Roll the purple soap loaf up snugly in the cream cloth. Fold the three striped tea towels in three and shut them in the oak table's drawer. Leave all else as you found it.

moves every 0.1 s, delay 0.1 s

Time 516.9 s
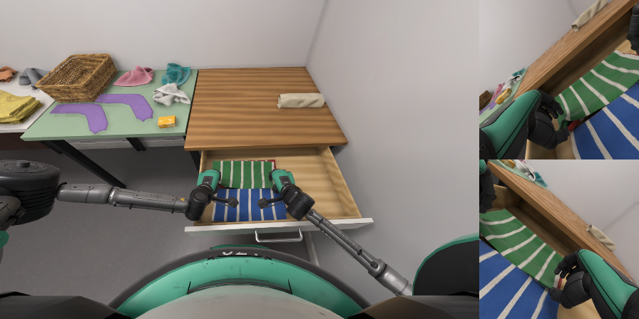C555 R537652324497597523488476596026t515526624i521567625m504567625r488568622l472570609e597593226 L477653322501597523495523403026t515474624i521432625m504432625r488432622l473430609e404566276 E500552

R499504500493500499500 L500503501493500501500
R500504500493500499500 L500504500492500501500
R499504499493499499500 L500504500493500500500
R499504498494499500500 L500505499494500500500
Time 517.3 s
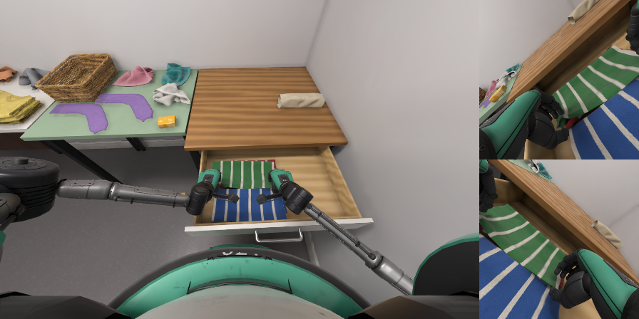C555 R537654323499599514488485598026t515526624i521567625m504567625r488568622l472570609e597593230 L477654322501599514495514401026t515474624i521432625m504432625r488432622l473430609e404565277 E500552

R499505498494500500500 L499506498495500500500e502496505
R499506498495500500500 L499506498495500501500e503497505
R499505499495500499500 L499505498495500501500
R500504499496500499500 L500504498496500500500
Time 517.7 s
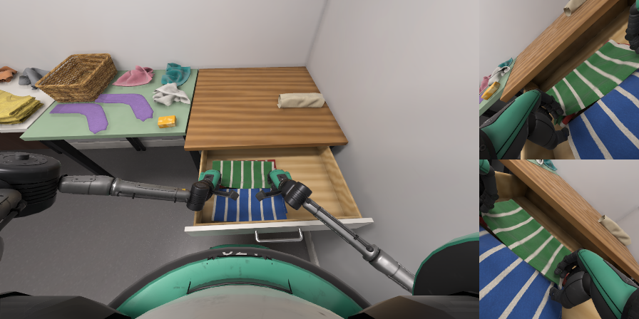C555 R536656322499600506488494599026t515526624i521567625m504567625r488568622l472570609e597593233 L477656321500600507495507400026t515474624i521432625m504432625r488432622l473430609e405564279 E500552

R499503499497500500500 L500504498497500500500
hold
hold
hold
